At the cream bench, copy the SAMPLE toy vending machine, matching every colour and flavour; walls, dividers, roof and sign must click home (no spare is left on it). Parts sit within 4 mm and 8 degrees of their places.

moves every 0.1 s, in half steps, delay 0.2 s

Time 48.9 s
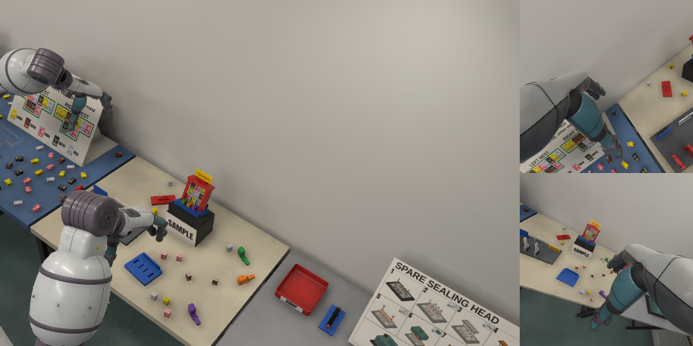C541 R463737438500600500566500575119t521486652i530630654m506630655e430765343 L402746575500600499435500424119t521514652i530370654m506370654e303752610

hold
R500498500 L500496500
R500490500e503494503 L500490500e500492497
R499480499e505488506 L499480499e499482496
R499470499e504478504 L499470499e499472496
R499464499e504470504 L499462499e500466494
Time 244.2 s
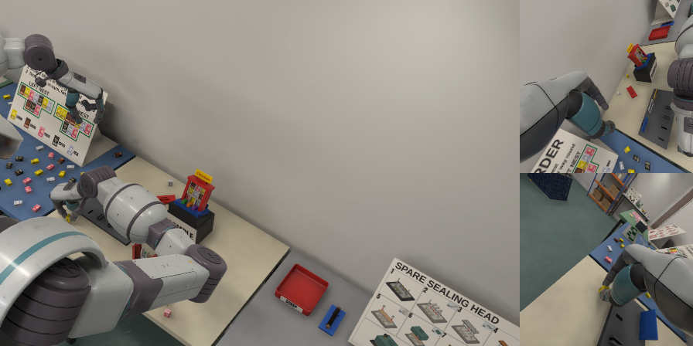C541 R394804519496599510407493536000t521543653i524571655m509555581e507748434 L403736563500600500405500469016t522468653i523416655m509446593e276682507

R580450458498460501500
R598458448497450499500
R606464443497444499500e566454470
R608466439497442499500e559456470
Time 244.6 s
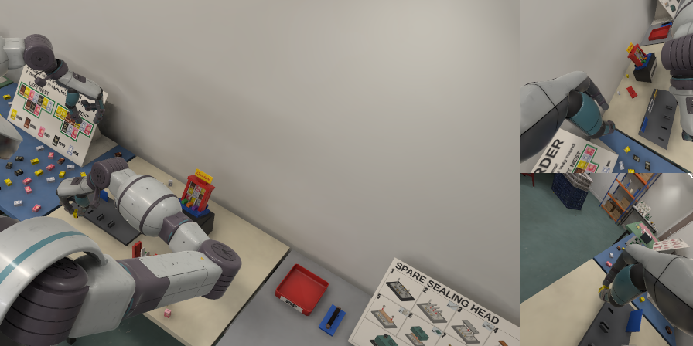C541 R406793512494599509401493514000t521543653i524571655m509555581e520739429 L403736563500600500405500469016t522468653i523416655m509446593e276682507

R609464440496442501500e552460470
R609464440494442499500e545462474
R609466440496440498500e540460477
R607468440496442498500e537460480
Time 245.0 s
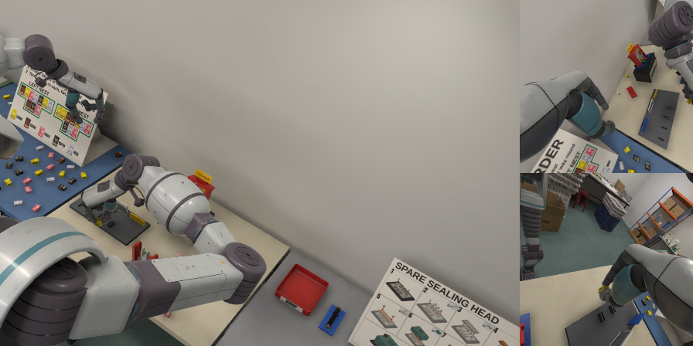C541 R429785499491599507404493473000t521543653i524571655m509555581e532730422 L403736563500600500405500469016t522468653i523416655m509446593e276682507

R601472446496446498500e533460480
R592482450496450498500e526468482
R571496462496460498500e518478488
R547510473496474498500
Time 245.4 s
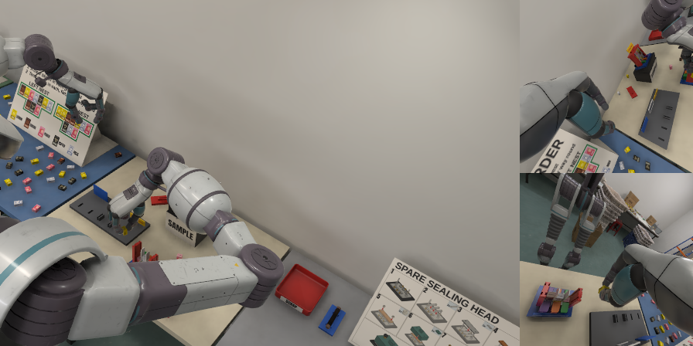C541 R451779487489599503422494438000t521543653i524571655m509555581e540723416 L403736563500600500405500469016t522468653i523416655m509446593e276682507

R524518486496486498500
R509518496
R502512499
R500506500
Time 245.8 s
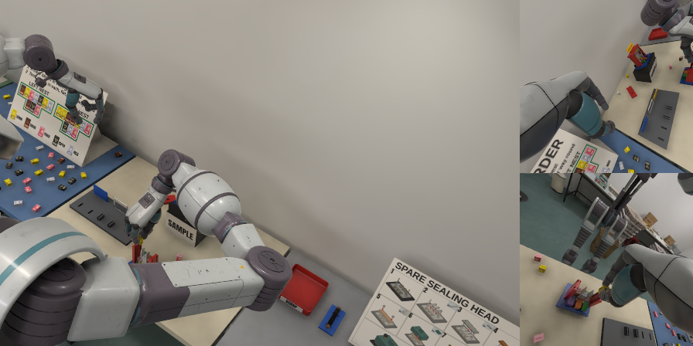C541 R459781482489599501434493426000t521543653i524571655m509555581e541722415 L403736563500600500405500469016t522468653i523416655m509446593e276682507

R500502500499500498500
hold
hold
hold
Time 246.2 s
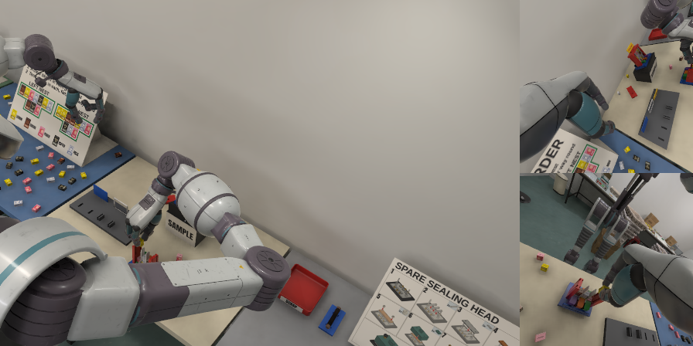C541 R459782482490600500434493425000t521543653i524571655m509555581e541723415 L403736563500600500405500469016t522468653i523416655m509446593e276682507

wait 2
R500502500498502501500t500506499i501492498m500501499
R500504500498504501500
R500508500498504501500
R500514500
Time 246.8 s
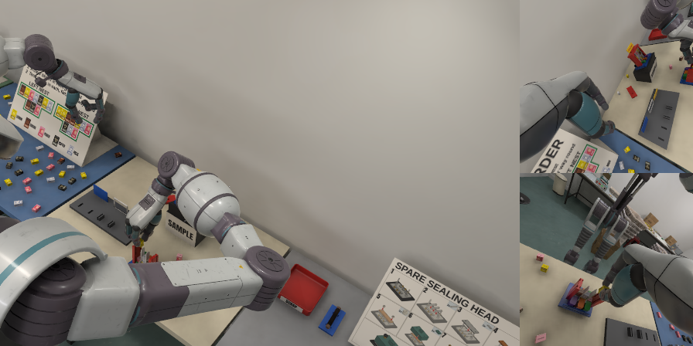C541 R459783482490599499433492426000t521542654i524570655m509555581e541723415 L403736563500600500405500469016t522468653i523416655m509446593e276682507

R500520500500502500500
R500528500
R500534500
R500540500
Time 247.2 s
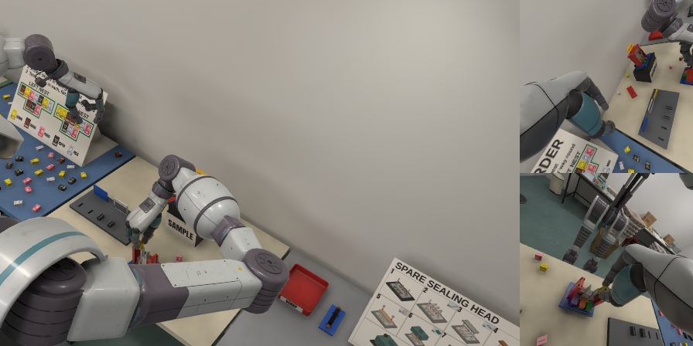C541 R459787482490599499432492428000t521542654i524570655m509556581e540725414 L403736563500600500405500469016t522468653i523416655m509446593e276682507

R500542500
R500538500e496510498
R500530500
R500518500
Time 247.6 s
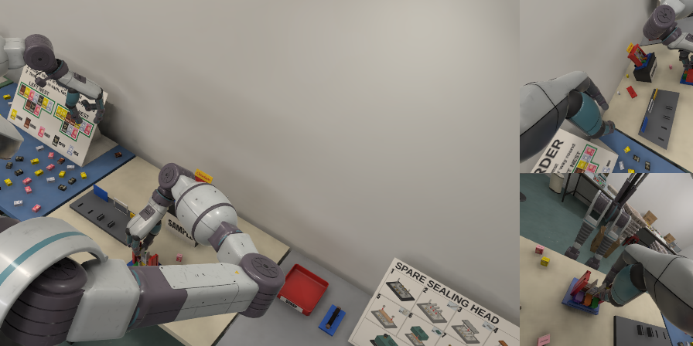C541 R459795482489599499432492428000t521542654i524570655m509556581e539729414 L403736563500600500405500469016t522468653i523416655m509446593e276682507

R500510500
R500504500
hold
hold
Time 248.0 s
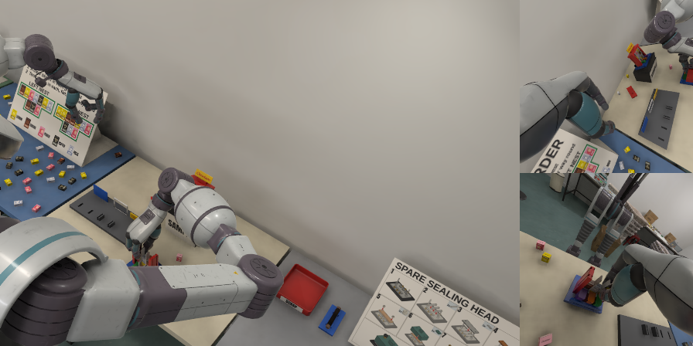C541 R459798482490599499432492427000t521542654i524570655m509556581e538729414 L403736563500600500405500469016t522468653i523416655m509446593e276682507

hold
Rt500504499i500497499
Rt500501500i500499500
Rt500499500i500501500
Rt500499500
Rt500499500i500501500
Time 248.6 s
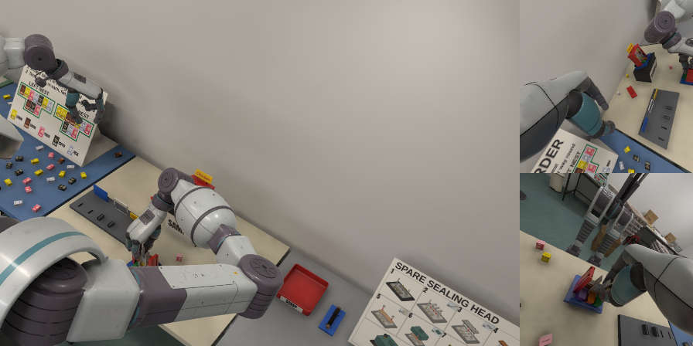C541 R459798482490599499432492428002t521541654i524571656m509556581e538730414 L403736563500600500405500469016t522468653i523416655m509446593e276682507

Rt500499500i500501500
Rt500495500i499505500m500500501
Rt501493499i499509499m500499506
Rt501491499i499511499m500500505
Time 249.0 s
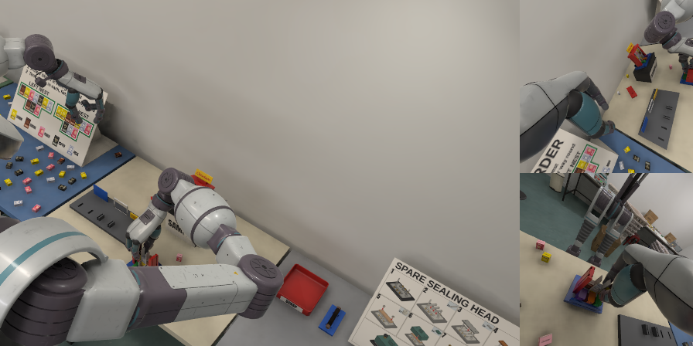C541 R459798482490599499432492428005t521539654i524573656m509556581e538730414 L403736563500600500405500469016t522468653i523416655m509446593e276682507

Rt501492500i499510500m500499508
Rt500496500i499506500m499500506
Rm500499505
Rm500500503
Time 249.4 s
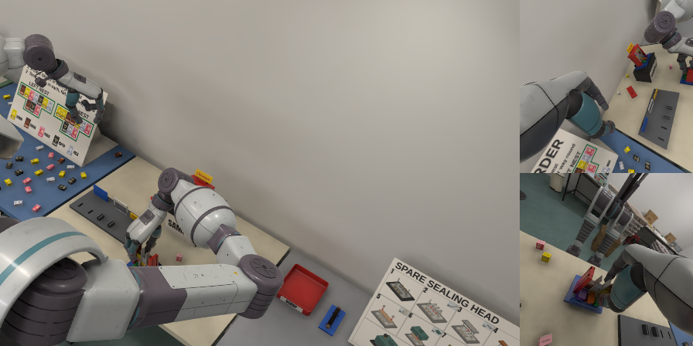C541 R459798482490599499432492428019t522530653i523585655m509554589e538730414 L403736563500600500405500469016t522468653i523416655m509446593e276682507

Rm500500502
hold
Rm499501502
R500494500
R500482500
R500462500m500500501
R500438500
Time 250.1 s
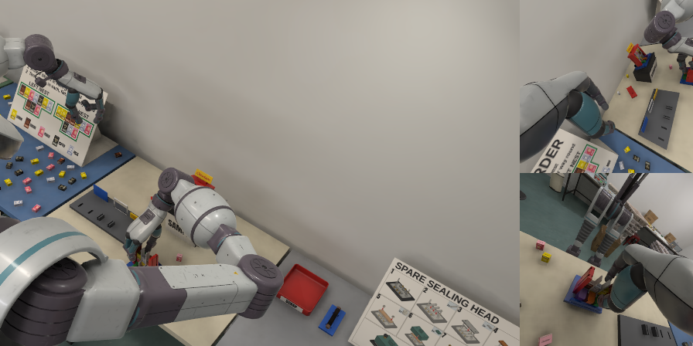C541 R459797482490599499432492428020t521530653i522586655m508555593e538729414 L403737563500600500405500469016t522468653i523416655m509446593e276682507

R504424495m501500500e519464499
R512424482499498498500m500500499e523460491
R527442465496498498500e528468476
R541470443494498495500e531476457
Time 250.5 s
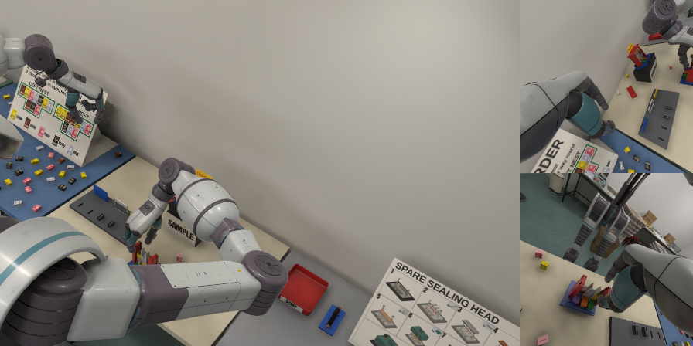C541 R460784482490599499432493427020t521530653i522586655m509555593e542722413 L403736563500600500405500469016t522468653i523416655m509446593e276682507

R554506427492496491500e533488442
R561536420493494490500e530496434
R561564420493496490500e523508434
R554582427493496490500e515516439
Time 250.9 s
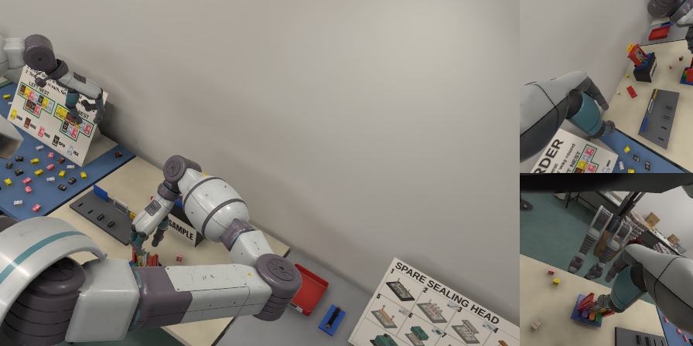C541 R470780469495600496433494426020t521530653i522586655m508555593e549719402 L403736563500600500405500469016t522468653i523416655m509446593e276682507

R544584441493496490500e507518454
R536576454494496492500e502516467
R523556470
R513534484
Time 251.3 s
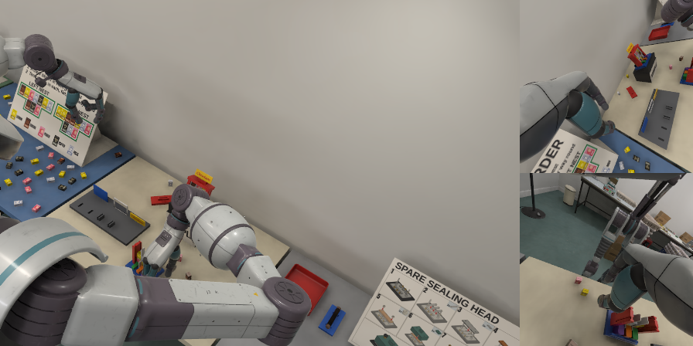C541 R481796455502600492435495424020t521530653i522586655m508555593e551723391 L403736563500600500405500469016t522468653i523416655m509446593e276682507

R504518492499500498500
R502508499
hold
hold
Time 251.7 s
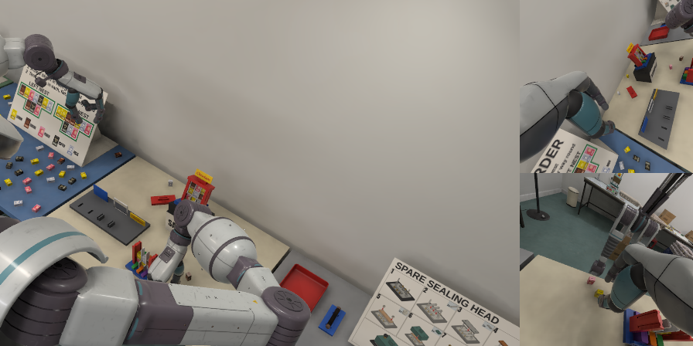C541 R483803451503600491435495424020t521530653i522586655m508555593e551724389 L403736563500600500405500469016t522468653i523416655m509446593e276682507

hold
hold
R498504501t500503500i500496500
R499508503t500505500i501495500
R499516503i501495500
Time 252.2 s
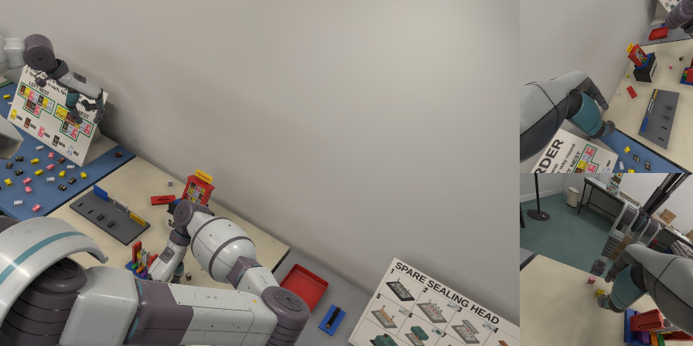C541 R483803451503599491435495424019t521531653i523585655m508555593e551724389 L403736563500600500405500469016t522468653i523416655m509446593e276682507

R501520502t500504500i501495500
R500522500t500504500i500495500
R500520500t500504500i500495500
R500514500t499504500i500495500
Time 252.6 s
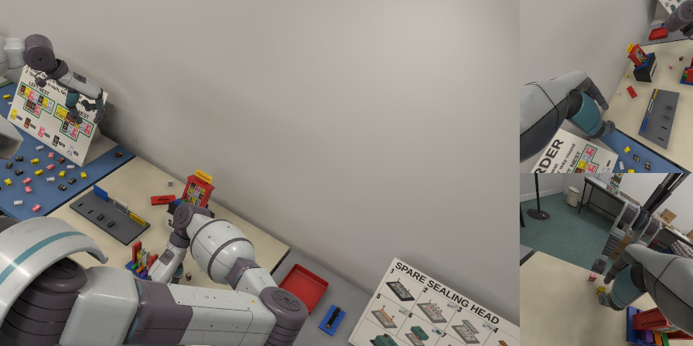C541 R483807452503599490435495424010t522536653i524578655m508554593e550726390 L403736563500600500405500469016t522468653i523416655m509446593e276682507

Rt500504500i501495500
Rt500504500i501495500
Rt500504500i501495500
Rt500504500i501495500
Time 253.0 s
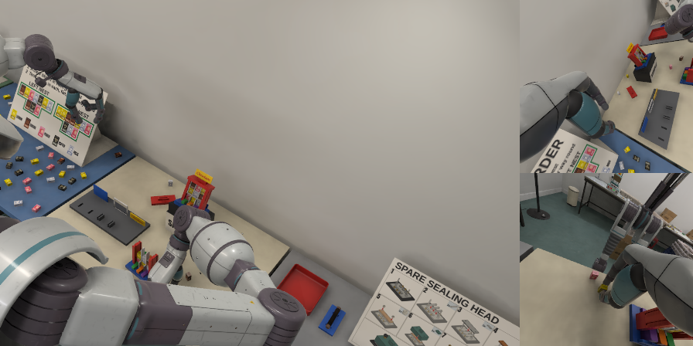C541 R483809452503599490435495424002t522541653i524573655m508554593e549727390 L403736563500600500405500469016t522468653i523416655m509446593e276682507

Rt500502499i500497499
Rt500505498i500494497m500500496
hold
Rt501507498i501494498m500500496
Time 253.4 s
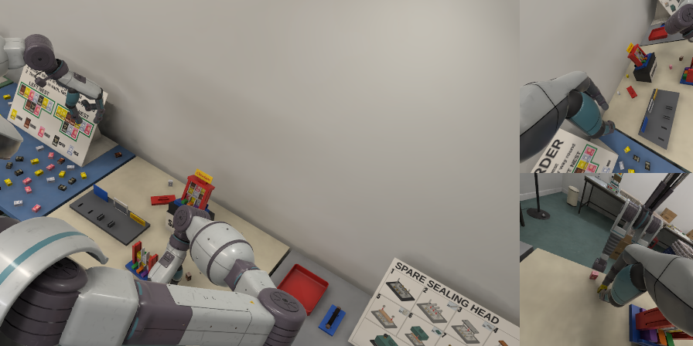C541 R483809452503599491435495424000t521542653i524570655m508555592e549727390 L403736563500600500405500469016t522468653i523416655m509446593e276682507

Rm501500496
hold
Rm500500496
hold
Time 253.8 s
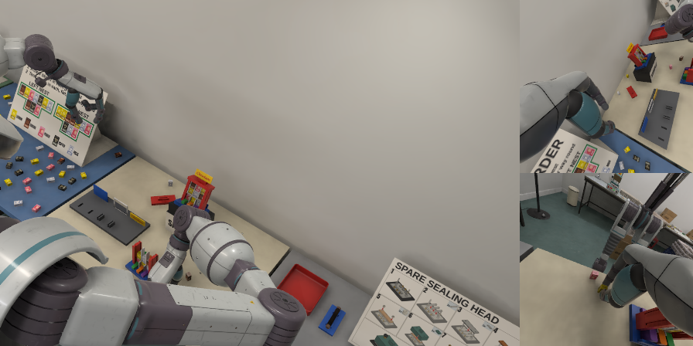C541 R483809452503599491435495424000t521542653i524570655m509555586e549727390 L403736563500600500405500469016t522468653i523416655m509446593e276682507

Rm500500496
hold
R500498500
R498486504
